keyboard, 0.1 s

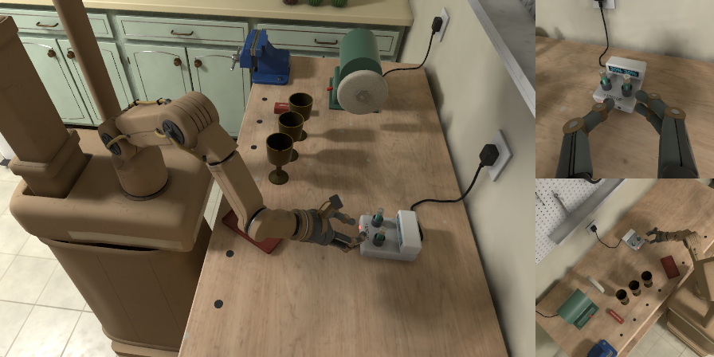R 180 640 442, 87 44 23, 25 0 -97, 25, tips 0 -20 122, 10 19 123, -10 19 123. Camera 740, 0 74 67, 100 0 0

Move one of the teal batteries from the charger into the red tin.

> d3 f1
